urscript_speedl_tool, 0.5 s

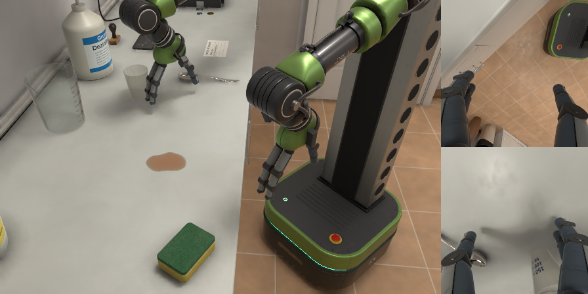R -136 572 943, 0 100 0, -78 0 -63, 126, tips 0 -75 146, 12 74 147, -12 74 147. L 143 573 600, 0 100 0, 78 0 63, 126, tips 0 75 145, 12 -74 147, -12 -74 147. Camera 617, -1 64 77, 100 1 0

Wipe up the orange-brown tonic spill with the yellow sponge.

speedl(in_tool([0.001, 0.017, -0.008, -0.07, 0.01, 0.00]), a=5) # right
rq_move(0) # right
set_thumb([0.000, 0.000, 0.000]) # right
set_index([0.000, 0.000, 0.000]) # right
set_middle([0.000, 0.000, 0.000]) # right
speedl(in_tool([-0.006, -0.029, -0.015, 0.08, 0.04, -0.18]), a=5) # left
rq_move(41) # left
set_thumb([0.000, -0.027, 0.001]) # left
set_index([0.000, 0.028, 0.001]) # left
set_middle([0.000, 0.028, 0.001]) # left
